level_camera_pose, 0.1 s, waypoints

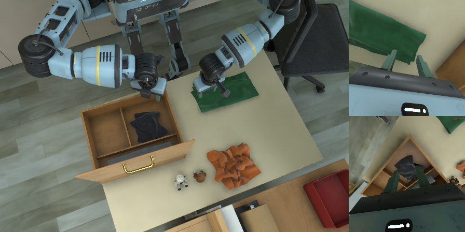R -74 1044 453, 2 100 -1, 97 -2 -25, 44. L 141 1147 518, 2 100 1, -89 2 -45, 53. Base. Camera 2017, 1 94 34, 100 -1 0
R481761363502600499597498475044 L535787380502600501411502455053 B500500500

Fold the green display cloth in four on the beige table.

R479761362500600499598500482047 L531799377504600501407504464053
